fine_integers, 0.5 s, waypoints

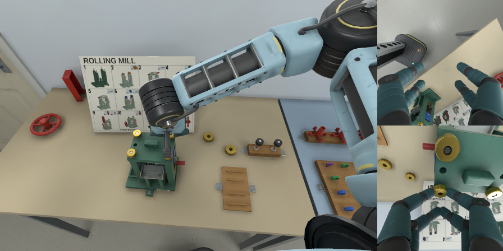R 461 -61 1054, 43 -10 -90, 23 97 0, 16, tips 19 -15 129, 19 17 130, -19 5 127, -19 -4 126. L 335 399 1128, -1 -1 -100, 87 50 -1, 56, tips 19 36 131, 19 -36 131, -19 -36 131, -19 36 131. Base. Camera 126 -19 1486, 60 -17 -78, -28 -96 0
46081,-6111,105449,3146,26698,-691,1579,1923,-1524,12902,1857,1675,13008,-1857,462,12664,-1857,-445,12620,33465,39910,112816,-15751,-27156,134,5598,1882,3602,13068,1857,-3617,13085,-1857,-3637,13120,-1857,3569,13092,0,0,0

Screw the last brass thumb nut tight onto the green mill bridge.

45334,-7021,105494,14141,23423,-3222,110,1813,1589,10964,1857,-3010,9209,-1857,-3122,9464,-1857,2988,9550,33447,39958,112796,-15750,-27156,126,5641,1881,3622,13069,1857,-3650,13087,-1857,-3646,13091,-1857,3656,13078,5,2,1
